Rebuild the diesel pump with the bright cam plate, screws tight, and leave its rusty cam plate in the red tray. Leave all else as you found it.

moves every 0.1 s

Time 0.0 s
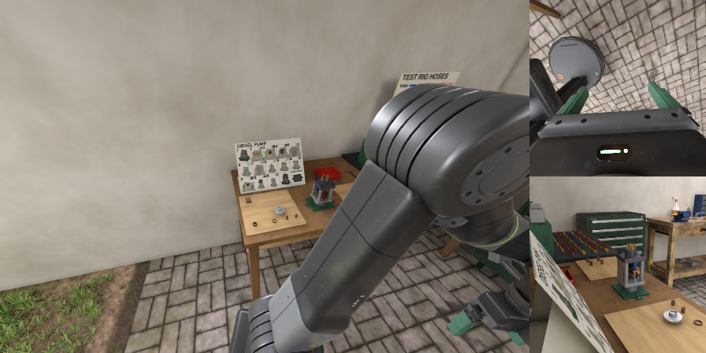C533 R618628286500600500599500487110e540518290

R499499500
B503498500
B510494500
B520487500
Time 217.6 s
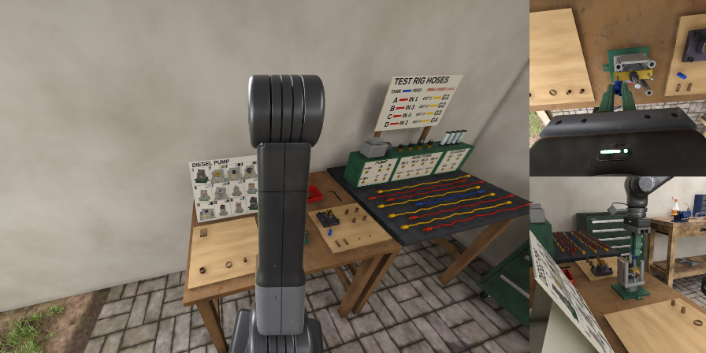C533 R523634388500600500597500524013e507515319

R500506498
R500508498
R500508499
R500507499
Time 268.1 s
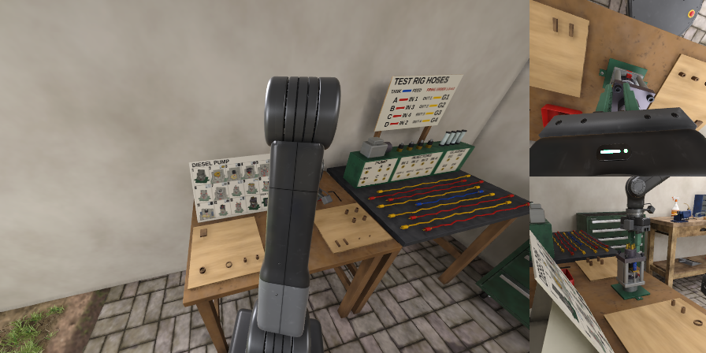C534 R540641382500600500426500433020e514522318

R499499499501446500500
R500499499500446500500
R500500500500446500500
R500500500500446500500
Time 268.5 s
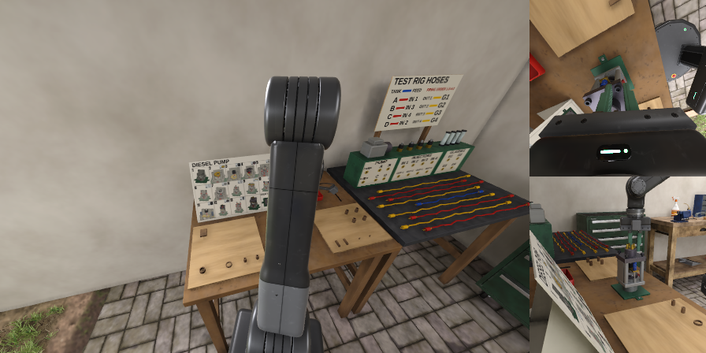C534 R540641382500600500500500400020e513521318

R500499499500447500500
R500499499500447500500
R500500499500446500500
R500500499500446500500
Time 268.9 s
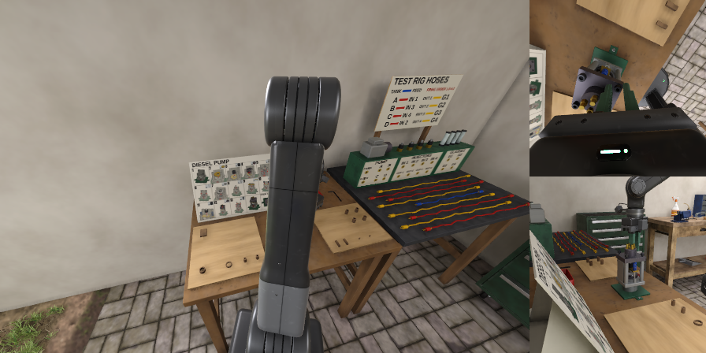C533 R541635385500600500565500424020e514516321

R499499499500446500500
R499499499500446500500
R500500499500446500500
R500500499500447500500
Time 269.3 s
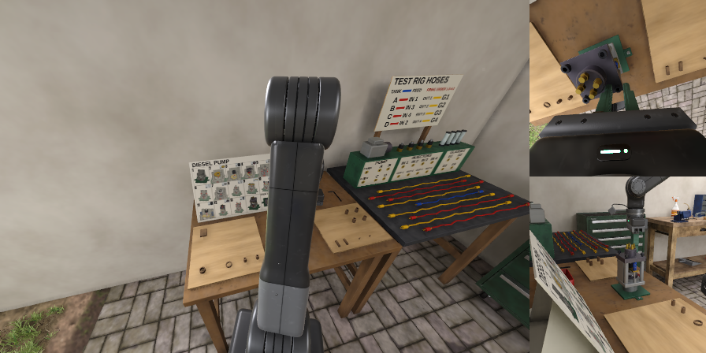C533 R541635385500600500600500508020e514516321

R500499500501447500500
R500499500501446500500
R500500499500446499500
R500500499500446499500
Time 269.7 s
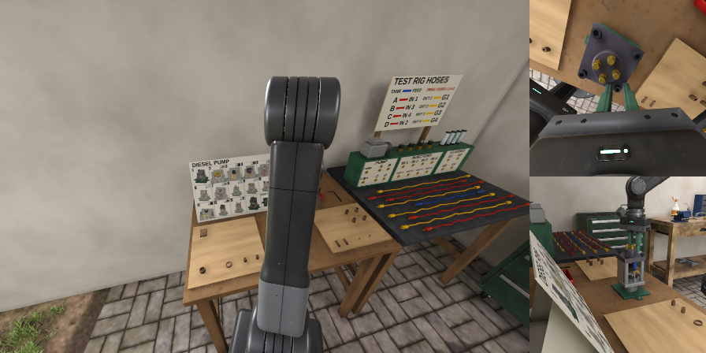C534 R540641382500600500561500579020e513521318

R499499499500446500500
R500499499500446500500
R500499499500446500500
R500500499500447500500
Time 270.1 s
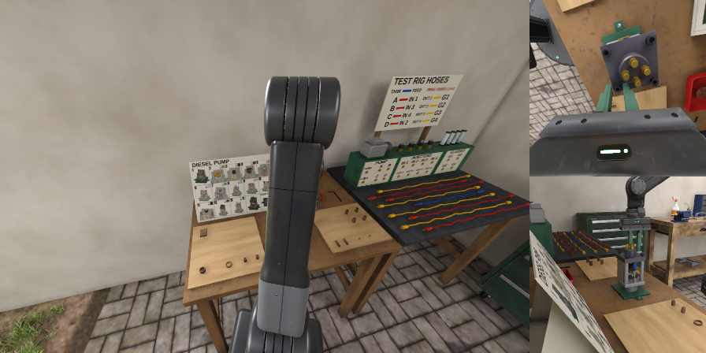C534 R540641382500600500482500598020e513521318

R500500499500447500500
R500500499500446500500
R499499500500450500500
R499499500501469500500
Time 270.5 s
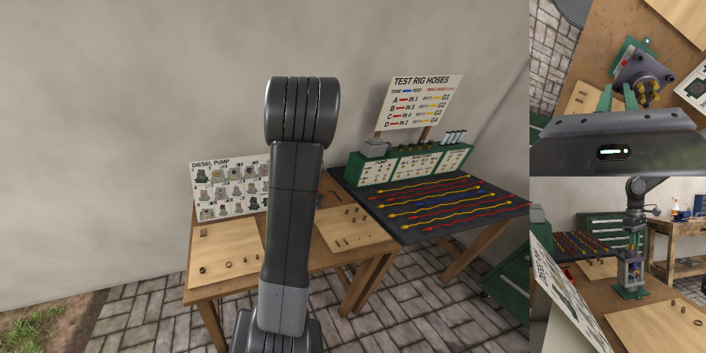C534 R540641382500600500420500559020e513522318

hold
R500500498500499500500
R500500499
hold
hold
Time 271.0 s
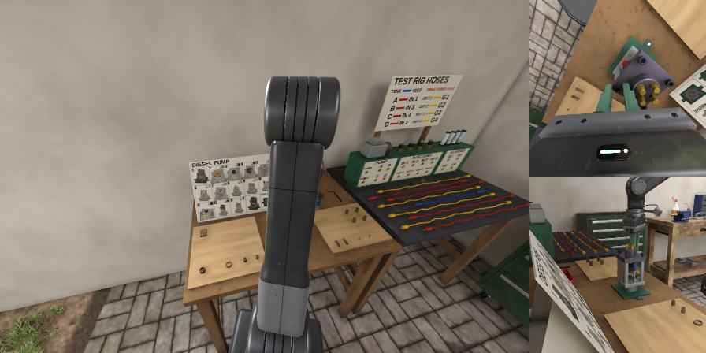C534 R540641382500600500417500556020e513521318

R500499499500500500481
hold
hold
hold
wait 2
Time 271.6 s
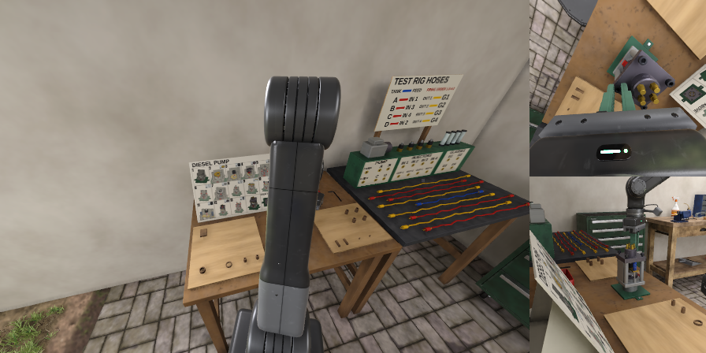C534 R540641382500600500417500556012e513521318

R500499499500512500500
R500500499500534500500
R500500499500549500500
R500500499500554500500
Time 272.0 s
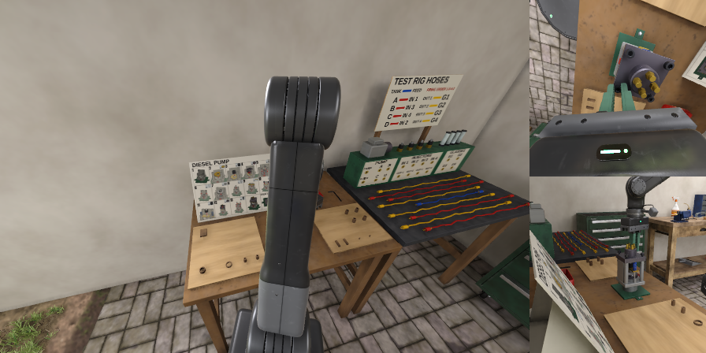C533 R541635385500600500451500587012e514516321

R500500499500554500500
R500500499500554500500
R500499499500554500500
R500499499500553500500
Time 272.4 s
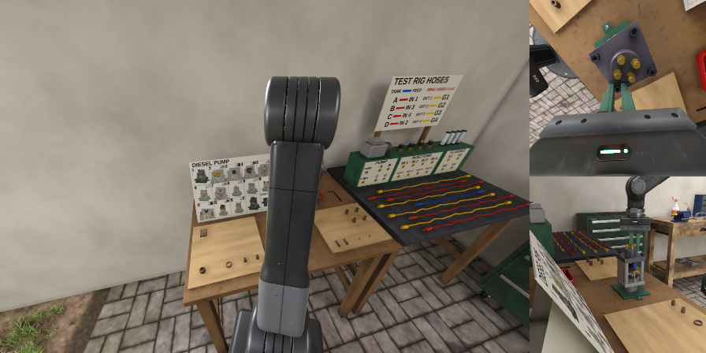C533 R541635385500600500532500595012e514516321

R500499499500553500500
R500499499500554500500
R500499499500554500500
R500499499500554500500
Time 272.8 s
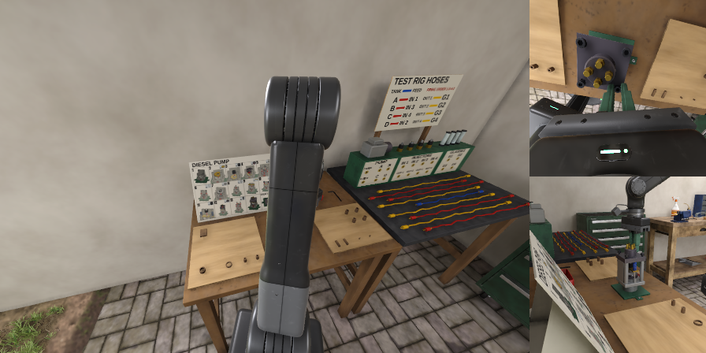C533 R541635385500600500587500550012e514516321

R500499499500554500500
R500499499500554500500
R500499499500554500500
R500499499500554500500
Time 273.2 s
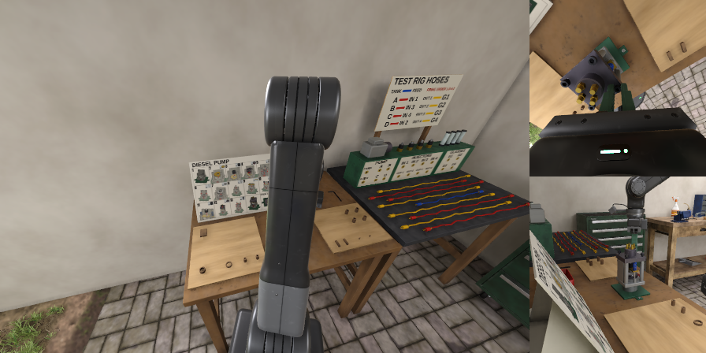C533 R541636385500600500592500460012e514516321

R500499499500553500500
R500499499500553500500
R500499499500554500500
R500499499500554500500
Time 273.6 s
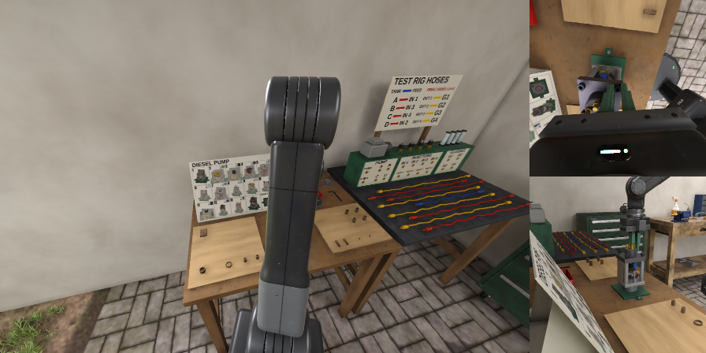C533 R541636385500600500533500406012e514516321

R499499499500554500500
R499499499500555500500
R500500499500555500500
R500500499500554500500
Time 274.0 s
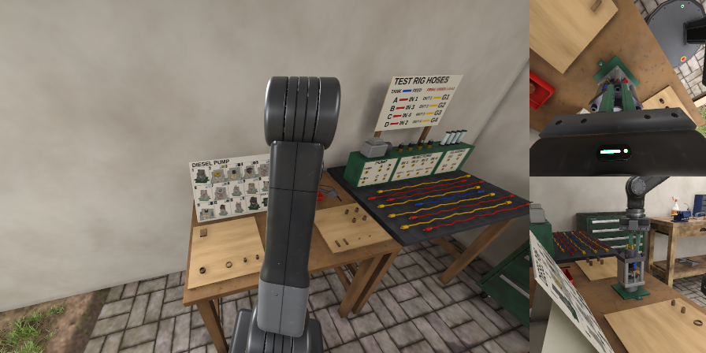C533 R541635385500600500452500412013e514516321

R500500499500554500500
R500500499500554500500
R500500499500542500500
R500500499500520500500
